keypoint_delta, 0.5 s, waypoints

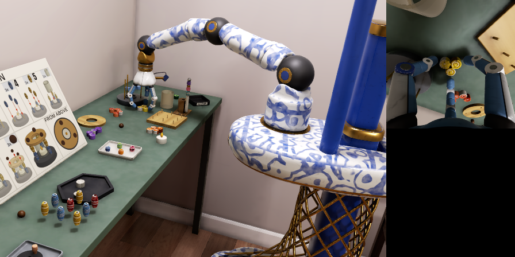R -148 600 1639, 0 100 0, -15 0 -99, 58, tips 0 -37 147, 32 18 147, -32 18 147. Base. Camera 1405, 4 39 92, 99 -10 0

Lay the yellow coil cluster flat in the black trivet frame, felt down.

R500506500498500491501501509t500505500i495498500m505498500
